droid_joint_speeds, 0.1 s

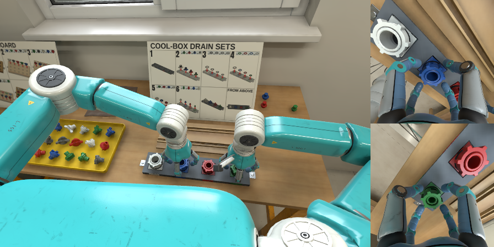R joints 59 68 -59 138 -101 90 -91, 321 -242 42, 1 0 -100, 99 -12 1, 51, tips 0 -32 123, 32 0 123, 0 32 123, -32 0 123. L joints 101 15 -88 98 -87 73 99, 335 -59 41, 0 0 -100, 100 -6 0, 60, tips 0 36 123, 37 0 123, 0 -37 123, -36 0 123. Torso joints 336. Base. Camera 33 -142 630, 62 11 -78, 8 -99 -8

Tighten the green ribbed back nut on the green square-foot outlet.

[0.10, 0.02, -0.12, -0.01, 0.03, -0.05, -2.21, 0.60, 0.000, 0.000, 0.000, 0.000, 0.000, 0.000, 0.000, 0.000, 0.000, 0.000, 0.000, 0.000, 0.02, 0.00, -0.04, 0.00, 0.01, -0.05, 2.09, 0.53, 0.000, 0.000, 0.000, 0.000, 0.000, 0.000, 0.000, 0.000, 0.000, 0.000, 0.000, 0.000, 0.000, 0.000, 0.000, 0.00]
